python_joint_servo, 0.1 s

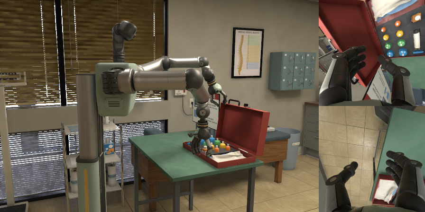R joints 94 9 -114 89 -67 4 44, 510 -13 145, 0 0 -100, -59 80 0, 69, tips 0 -44 145, 23 42 146, 0 43 146, -23 43 147. L joints 115 50 -113 84 -70 -3 119, 690 399 366, 43 10 -90, -90 9 -42, 28, tips 0 23 145, 23 -22 147, 0 -22 146, -23 -22 146. Torso joints 838. Base. Camera 309 -1429 631, -2 99 -15, 100 2 0
right.servo_j([1.641, 0.155, -1.984, 1.560, -1.172, 0.068, 0.769])
right.gripper.move(0.069)
right.move_thumb(0.000, -0.044, 0.145)
right.move_index(0.023, 0.042, 0.146)
right.move_middle(0.000, 0.043, 0.146)
right.move_ring(-0.023, 0.043, 0.147)
left.servo_j([2.012, 0.881, -1.969, 1.468, -1.226, -0.046, 2.074])
left.gripper.move(0.028)
left.move_thumb(0.000, 0.023, 0.145)
left.move_index(0.023, -0.022, 0.147)
left.move_middle(0.000, -0.022, 0.146)
left.move_ring(-0.023, -0.022, 0.146)
torso.move(0.838)
base.move(0.000, 0.000, 0.000)

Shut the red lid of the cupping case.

right.servo_j([1.640, 0.155, -1.985, 1.560, -1.171, 0.067, 0.768])
right.gripper.move(0.070)
right.move_thumb(0.000, -0.045, 0.145)
right.move_index(0.023, 0.043, 0.146)
left.servo_j([2.032, 0.899, -1.981, 1.394, -1.194, -0.077, 2.108])
left.move_thumb(0.000, 0.024, 0.145)
left.move_index(0.023, -0.022, 0.146)
left.move_ring(-0.023, -0.022, 0.147)
